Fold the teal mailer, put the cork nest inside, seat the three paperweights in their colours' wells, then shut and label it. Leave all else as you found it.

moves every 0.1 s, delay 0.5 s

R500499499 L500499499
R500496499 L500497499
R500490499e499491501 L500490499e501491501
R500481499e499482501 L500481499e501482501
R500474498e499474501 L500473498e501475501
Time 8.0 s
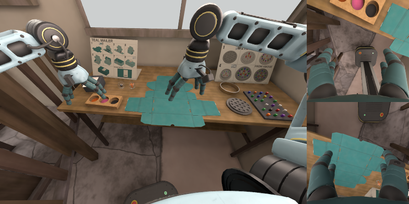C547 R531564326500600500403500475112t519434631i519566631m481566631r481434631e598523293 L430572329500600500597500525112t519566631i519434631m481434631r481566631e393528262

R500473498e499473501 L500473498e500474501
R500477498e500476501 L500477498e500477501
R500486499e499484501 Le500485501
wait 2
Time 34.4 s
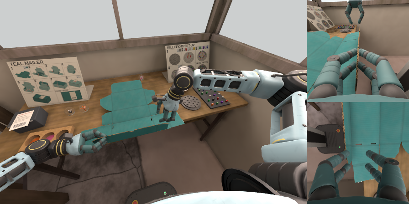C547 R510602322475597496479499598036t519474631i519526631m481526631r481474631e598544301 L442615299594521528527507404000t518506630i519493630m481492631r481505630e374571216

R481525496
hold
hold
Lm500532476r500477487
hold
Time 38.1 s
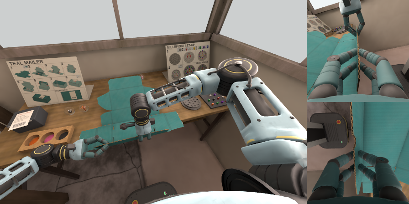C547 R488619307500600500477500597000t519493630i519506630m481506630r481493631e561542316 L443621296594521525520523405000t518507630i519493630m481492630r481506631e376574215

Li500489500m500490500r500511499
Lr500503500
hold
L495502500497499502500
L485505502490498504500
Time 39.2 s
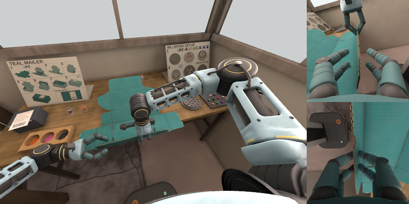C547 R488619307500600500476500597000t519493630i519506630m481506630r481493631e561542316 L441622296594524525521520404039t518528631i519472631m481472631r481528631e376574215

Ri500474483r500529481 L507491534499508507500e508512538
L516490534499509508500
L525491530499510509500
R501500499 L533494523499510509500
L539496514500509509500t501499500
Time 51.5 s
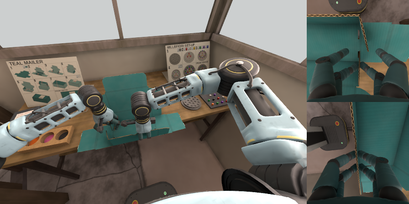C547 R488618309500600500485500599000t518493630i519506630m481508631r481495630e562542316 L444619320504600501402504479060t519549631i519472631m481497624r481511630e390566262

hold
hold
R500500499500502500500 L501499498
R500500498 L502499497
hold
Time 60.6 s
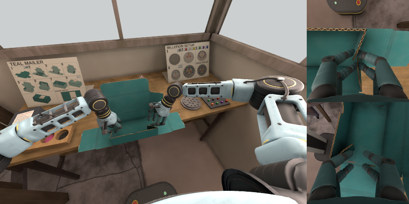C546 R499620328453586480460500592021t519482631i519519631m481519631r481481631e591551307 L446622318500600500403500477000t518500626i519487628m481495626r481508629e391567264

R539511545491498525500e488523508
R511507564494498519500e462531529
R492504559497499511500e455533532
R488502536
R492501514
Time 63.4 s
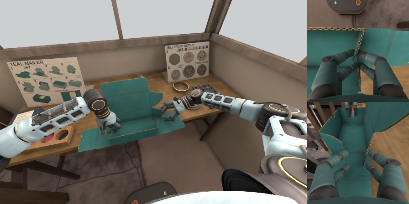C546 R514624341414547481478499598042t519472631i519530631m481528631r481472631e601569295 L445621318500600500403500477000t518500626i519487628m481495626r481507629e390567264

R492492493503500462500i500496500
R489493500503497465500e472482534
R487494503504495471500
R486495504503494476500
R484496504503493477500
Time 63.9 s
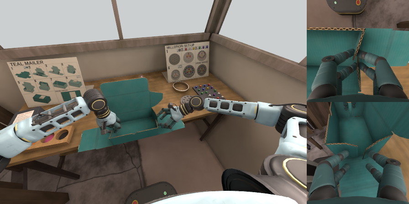C546 R510624330424565496494500600041t519472631i519530631m481528631r481472631e608563289 L445622318500600500403500477000t518500626i519487628m481495626r481507629e390567264

R477495504504490473500
R471494503505489471500i500501500
R475494502505491477500
Ri500502500
Ri500502500
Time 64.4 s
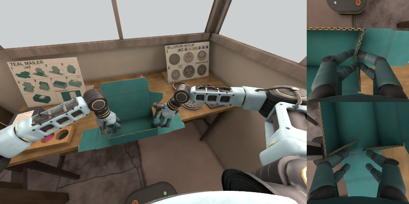C546 R507622330460591496489500599038t519472631i519526631m481528631r481472631e598556301 L445621318500600500403500477000t518500626i519487628m481495626r481507629e390567264

Rt500499500i500503500
hold
hold
R492498498500500496500t500486499i500515499m500512500r500488500
R486496497501500493500t500471498i500531498m500524500r500476500
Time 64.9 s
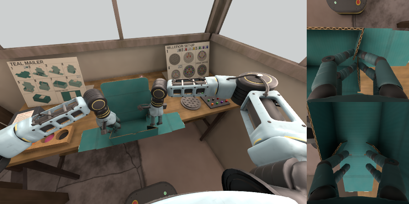C546 R500620331489599498478499597038t519472631i519526631m481528631r481472631e579551313 L445621318500600500403500477000t518500626i519487628m481495626r481507628e391567264

R486496497501500493500t500468497i500534497
Rt500474497i500529496
Rt500485497i500520496
R499500499
Rt500490498i500514497r500499500
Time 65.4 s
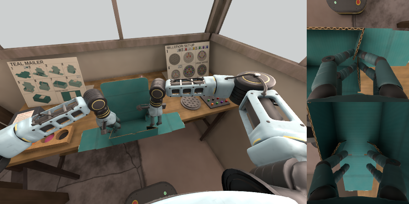C546 R498620331491600498477500597050t519466631i519532631m481532631r481468631e577551313 L445621318500600500403500477000t518500626i519487628m481495626r481507628e390567264

Rt500491498
Rt500492498i500513497
R499499499i500512497
R500495500t500501501i500499501m500496501r500505501
R503487500t500507501i500490501m500490501r500510501
R509473498499499504500t500508501i500488501m500489501r500511501
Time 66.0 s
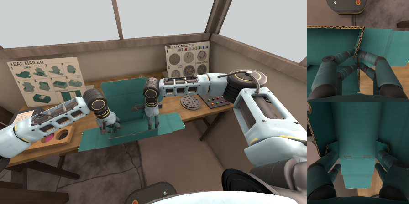C546 R496619330497600499478500597093t518445630i519554631m481551631r481448631e571550315 L445621318500600500403500477000t519500626i519487628m481495626r481507628e390567264

R513464496499500507500t500508501i500488501m500491501r500509501e526485491
R511470496t500503500i500496500m500498500r500502500e522488492
R506484498499500503500t500495499i500508499m500510499r500490499
R501495500
hold
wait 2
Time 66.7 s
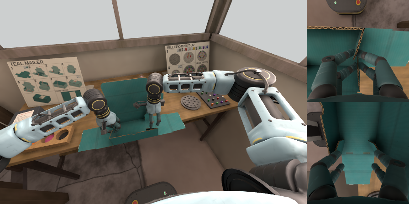C546 R498611329493600499477500597074t518453632i519544632m481542632r481458632e576547313 L445621318500600500403501477000t518500626i519487628m481495626r481507628e390567264

hold
hold
R521499498500505507500t500513500i500488500m500489500r500512500
R542499495500509515500
R559503493500513520500t500513500i500488500m500489500r500512500
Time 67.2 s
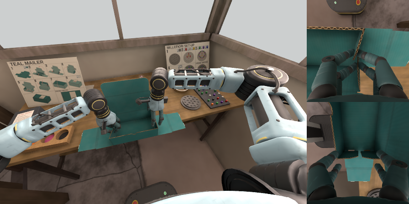C546 R500607329490599498477500597086t518449631i519551631m481551631r481449631e579546312 L445621318500600500403500477000t518500626i519487628m481495626r481507628e390567264

R563509492500514522500t500505500i500496500m500491500r500504500
R562517491500514522500t500503500i500495500m500496500r500505500
R559522490500514522500t500502500i500496500m500496500r500504500
R557526490500514521500t500505499i500492499m500494499r500508499
R557527491500514521500t500501500i500498500m500498500r500502500
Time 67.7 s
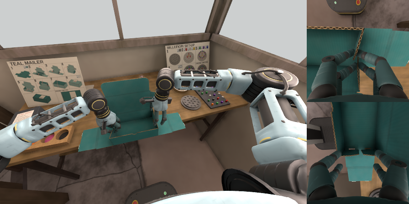C546 R506607328483599499482498598070t518458631i519544631m481545631r481456631e588547308 L445621318501600500403501477000t518500626i519487628m481494626r481507628e391567264

R556529491500514521500e522499426 Le501503500
R555531491500514521500
R546538492500514521500
R537546495500513520500
R522555499501510513500
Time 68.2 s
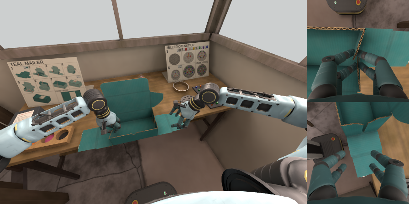C546 R530613325452588506503494600055t518465631i519536631m481537631r481464631e617553276 L445621318500600500403500477000t518500626i519487628m481494626r481507628e390567264

R509556501
R501542501
R499522500500500499500
hold
hold
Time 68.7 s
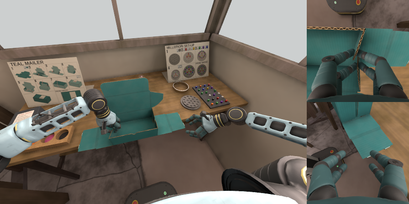C546 R551627321429568518524499597054t518465631i519535631m481536631r481465631e622553253 L445621318500600500403500477000t518500626i519487628m481494626r481507628e390567265

hold
hold
R479503496500501500500
R462505491 L498510500
R460496491e498497516
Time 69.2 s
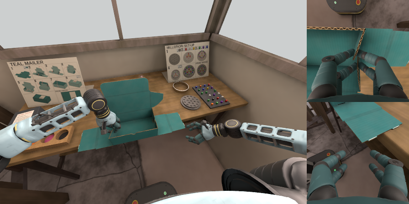C546 R554643321427564522529500596054t518465631i519535631m481536631r481465631e621556259 L444621318500600500403500477000t518500626i519487628m481494626r481507628e390567264

R473482495e501494502
R485470499503498500500
R491465500507493500500
R495463502515485500500
R498465504521478501500
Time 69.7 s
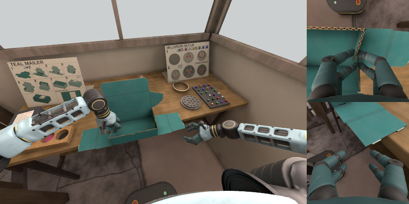C546 R549644320427564523530500596054t518465631i519535631m481536631r481465631e621556262 L444621318500600500403500477000t518500626i519487628m481495626r481507628e390567264

R498473505523476501500
R496482505520479501500
R493488504517482501500
R492490504516483501500
R491491505516483501500
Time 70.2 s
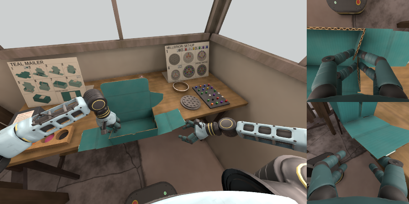C546 R541633319426563523523493597055t518465631i519536631m481536631r481464631e622554259 L445622318500600500403500477000t518500626i519487628m481494626r481507628e390567264

R490492506516484501500
R489492506515484501500
R489493507515484501500
R488493507516484500500
R487494508516484500500
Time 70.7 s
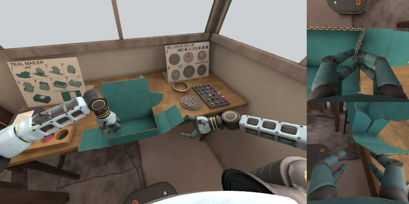C546 R540624321419556516494465593055t518465631i519536631m481536631r481465631e622555258 L445622318500600500403500477000t518500626i519487628m481495626r481507628e390567264

R486494508516484500500
R486494509515484501500
R486494508515484501500
R485493507515484500500
R484493505516484500500i500502500
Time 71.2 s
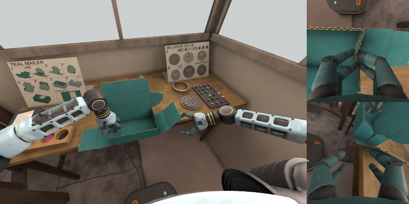C546 R536621323415552508473444578054t518465631i519535631m481536631r481465631e621555264 L445622318500600500403500477000t518500626i519487628m481495626r481507628e390567264

R483494505516484500500
R482494506516484501500
R481495507516484501500
R481495509516484500500
R479495509516483500500
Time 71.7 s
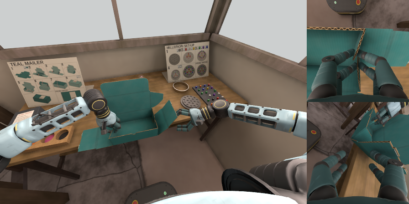C546 R531618326414551500458428555054t518465631i519535631m481536631r481465631e618555272 L445622318500600500403500477000t518500626i519487628m481495626r481507628e390567264

R470494509520480500500
R460492509523477501500e477502532
R461490505518482500500e480503526
R469489501510490498500e486499518
R476489497504497495500
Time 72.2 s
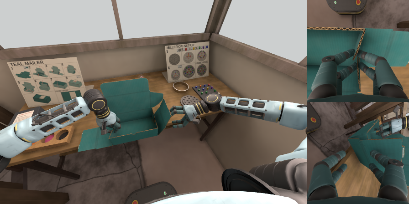C546 R524616329415551491448418525055t518465631i519536631m481536631r481465631e614554281 L445622318500600500403500477000t518500626i519487628m481495626r481507628e390567264

R479491495503500493500
R478493495503500489500i500500499
R477496495503500485500i500501500
R477499495504500481500i500501500m500502500
R479502495505500477500i500500501
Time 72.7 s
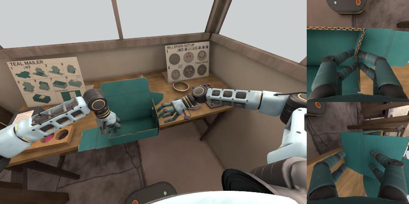C546 R511612331419555482446417489055t518465631i519536631m481536631r481465631e607554292 L445621318500600500403500477000t518500626i519487628m481494626r481507628e390567264

R483504496506500474500i500499500m500503500
R486505497507500472500i500499500e458463523
R489507498507501471500
R492509499507501470500m500502500e452469519
R494511500507501471500e451479517
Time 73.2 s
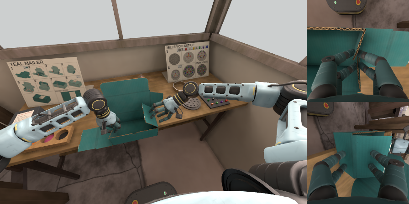C546 R502610330429569484433427485055t518465631i519536631m481534631r481464631e601548298 L445621318500600500403500477000t518500626i519487628m481495626r481507628e390567264

R495514500507500472500m500501500
R496516500506500476500m500499500
R498516500505500480500
R499511500503501487500
R500506500502500493500
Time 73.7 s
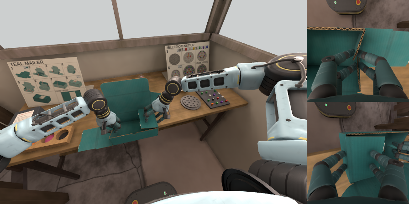C546 R497613328461592491411460480055t518465631i519535631m481536631r481464631e585534308 L445622318500600500403500477000t518500626i519487628m481494626r481507628e390567264

Ri500501501
hold
hold
hold
R501505500500500499500t500505500r500505500
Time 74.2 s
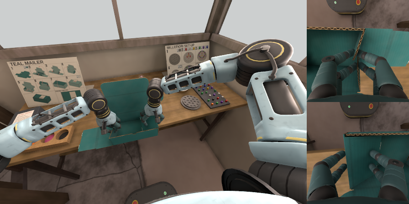C546 R497618329493600498403493478054t518465631i519535631m481536631r481464631e567530313 L445621318500600500403500477000t518500626i519487628m481494626r481507628e390567264

R503508501500500498500
R505510501500500497500t500505500r500505500
R505511501501500497500t500505500r500505500e498508503
R504511501501500497500t500505500r500505500e500509503
R503510501501500497500t500505500r500505499e500511503
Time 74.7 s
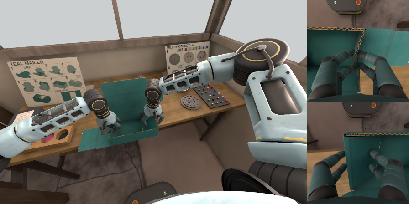C546 R497619329495600499402495478055t518465631i519536631m481536631r481464631e566529313 L445621318500600500403500477000t518500626i519487628m481494626r481507628e390567264

R503510501501500497500t500505500i500500499r500505499
R503510501501500497500t500505500r500505500
R503510501501500497500t500505500r500504500
R503510501501500497500t500505500r500504500
R503507501501500497500t500505500r500504500
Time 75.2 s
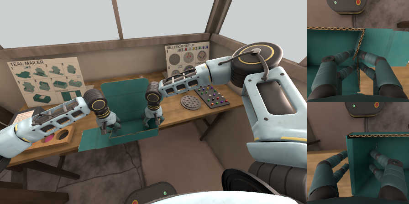C546 R499623329499600500402499478047t518473631i519536632m481536631r481472631e566532314 L445622318500600501403501477000t518500626i519487628m481494626r481507628e390567264

R503504501500500498500t500505500r500504500
R503501501499500504500t500505500r500504500
R503500501497500511500t500505500r500504500
R502499501496500516500t500505500r500504500
R502499501496500517500t500505500r500504500
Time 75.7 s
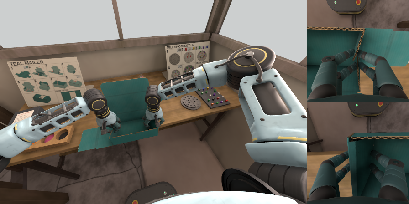C546 R501626329503600501402503478040t518480631i519537631m481536631r481478631e564534314 L445621318500600500403500477000t518500626i519487628m481494626r481507628e390567264

R501499501497500512500t501500500m500499500r500504500
Rr500504500
Rr500504500
Rt500505498i500493500m500493500r500505498
Rt499515494i500478497m500478496r500517492
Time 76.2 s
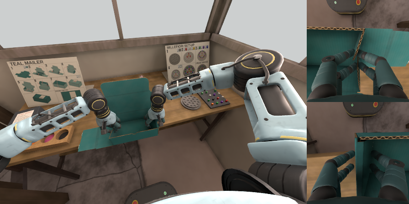C546 R502627329491600498403491478034t518487631i519537631m481537631r481483631e570536314 L445621318500600500403501477000t518500626i519487628m481494626r481507628e390567264

Rt499522489i500465490m500465490r500529483
Rt500523487i500465488m500465488r500531480
Ri500473490m500473490r500527482
R496500499501500498500t500516492i500481494m500481494r500522487
R495501499502500493500t500512496i500491498m500491498r500517492
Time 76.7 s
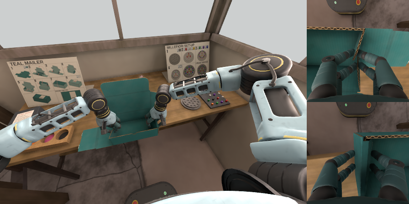C546 R502626330483599496404483479032t519488631i519536631m481536631r481488631e576538312 L445621318500600500403500477000t518500626i519487628m481494626r481507628e390567264

R494502499503500488500t500508498i500496499m500496499r500511496e472490506
R494502499504500485500t500505499i500499500m500500501r500507498
R494502499503500487500t500503500i500503501m500503501r500503499 L497509499
R495501499502500492500t500501500i500506501m500506501r500501500
Rt500500501i500507501m500508501r500499500
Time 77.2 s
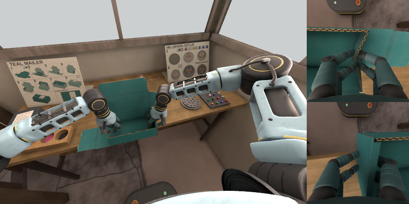C546 R502627330485599497404484479004t519497627i519517628m481517628r481497626e576538312 L444621318500600500403500477000t518501626i519487628m481494626r481507628e390567264

Ri500506501r500498501
Rt500499500i500505501m500505501r500498501
Ri500504501m500504501r500498501
Rt500501499i500502500m500501500r499500500 Lt501489494i500522489m500519490r500477487
R497500499t500508496i500489497m500489497r500511495 L498507499t500496498i500509497m500507497r500491496
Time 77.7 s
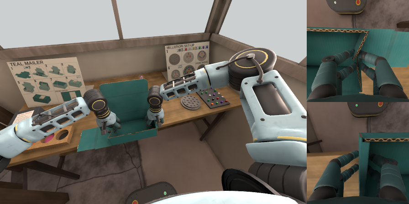C546 R502628330501600500402501478009t519496630i519522629m481522629r481496629e566535314 L445622318500600500403500477000t518501626i519487628m481494626r481507628e390567264

R495499499500501501500t500516492i500476492m500475492r500522487 L498505499t500501500i500499500m500499500r500501500
Rt500521487i500468486m500468486r500529480 Lt500503500i500497500m500497500r500503500
Rt500517490i500476490m500476490r500524483 Lt500505500i500495500m500495500r500504500
R497499498500500501500 Lt501521503i500482502m500480503r500517501
L500500499t501527504i500481502m500480504r500521501
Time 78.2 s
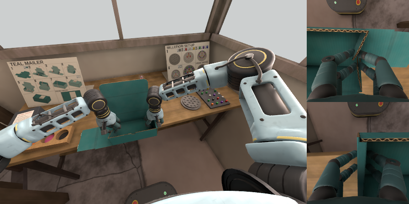C546 R502628329502600500402502478017t519494630i519527630m481528630r481493630e565535314 L445622318500600500403500477000t518501626i519487628m481494626r481507629e390567264

Ri500477489m500477489r500522484 L498498498t501529503i500488502m500485504r500522501
L495497498t500513501i500498501m500492502r500516500
L490490496t500501501r500510500
L487482494500498500500t500495500i500505500m500503500r500496500
L486475492499489498500t500487498i500515496m500516496r500478497
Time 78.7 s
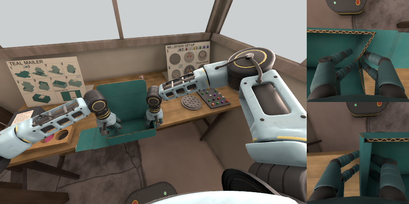C547 R501628329500600500402500479003t519499628i519518628m481518628r481499628e566535313 L445623317500600500403500477021t518514629i519477630m481484628r481518630e391567263

L487471492497477496500t500482495i500526491m500527490r500466491
Rt500515491r500522485 L488469491496468495500t500501501i500497501m500495501r500498501
L488470491496464494500i500489503m500486503
L486478491496463494500
L483488492496463494500
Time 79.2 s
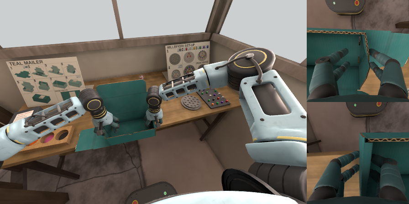C547 R501628329500600500402500479003t519499628i519518628m481518628r481499628e566535313 L441619316500600500403500475042t518530631i519472631m481474631r481535631e389566261

L480497493495463494500r500503500
Rt500514492i500476488m500476488r500521486 L478501494495464493500e487498477
L477503495496464493500
L477504494496464494500
L481508496496463494500
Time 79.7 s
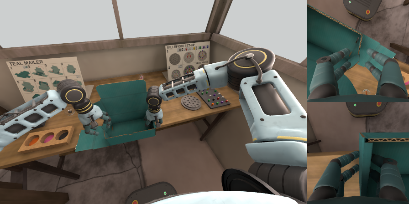C547 R501628329500600500402500479003t519499628i519518628m481518628r481499628e566535314 L436608313509600497425505434039t518528631i519473631m481473631r481527631e384563256

L485515498496463494500
L491526503496463494500
L497535507496465495500
L511530509497475498500
L524520509498486502500
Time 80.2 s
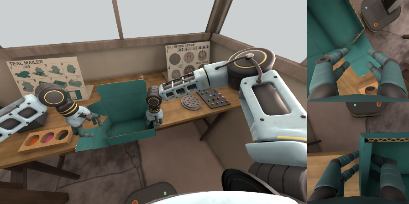C547 R501628329500600500402500479003t519499628i519518628m481518628r481498628e566535314 L426608311520598499471505404041t518528631i519471631m481471631r481529631e378562246

L536507509499496505500
Rt500514492r500521487 L542501509499499508500e517505534
L545498509499500510500e522503540
L544497508498500512500e525500542
L533497506499501509500
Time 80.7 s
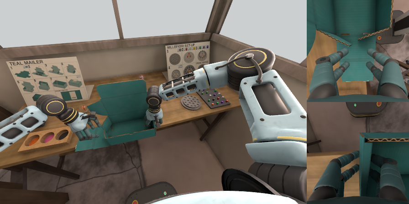C547 R501628329500600500402500479003t519499628i519518628m481518628r481498628e566535314 L425619313526596504519499402041t518529631i519471631m481471631r481529631e377566241

hold
L506499500t500501499
hold
L500500498500500500500
hold
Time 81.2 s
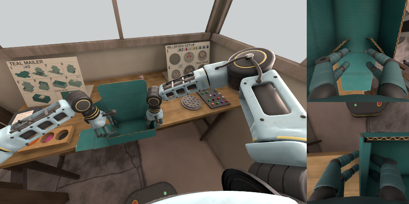C547 R501628329500600500402500479003t519498629i519518628m481518628r481498628e566535314 L442620317513599502521499402041t518528631i519471631m481471631r481529631e385568255

Rt500514492i500476487m500476487r499520487 Lt501502500
R501499499
R502499498 L500501499t501502501i500499500
Lt500501501
Li500498500
hold
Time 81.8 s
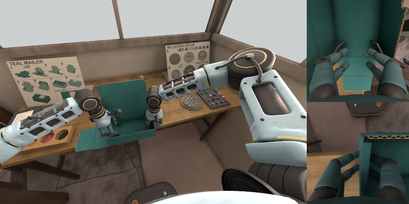C547 R501628329500600500402500479003t519498628i519518628m481518628r481498628e566535314 L444620317511599502521500402041t518528630i519472631m481471631r481529631e387568259

hold
L507497501499500504500t499512500i500486499m500489500r500511500
Rt500513493i500475487 L513495502498500507500t499528499i500471498m500477500r500523500
L514495502499500507500t499530498i500468497r500521500
Lt500525496i500473496
L503498500500500502500t500514496i500482496
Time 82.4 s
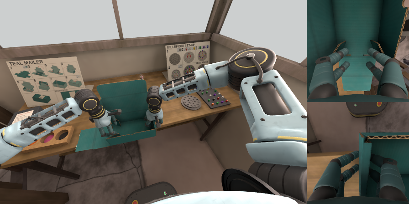C547 R501627328500600500402500479003t519498628i519518628m481518628r481498628e566535314 L444620317511599502521500402042t519529631i519472631m481471631r481529631e387568259

hold
Lt501507498i500488497
Rr499520488 Lt501497501i500503501m500504500r500496500
Lt501491502i500513502m500510501r500490501
R500499499 L501498499t500488502i500516502m500512501r500488501
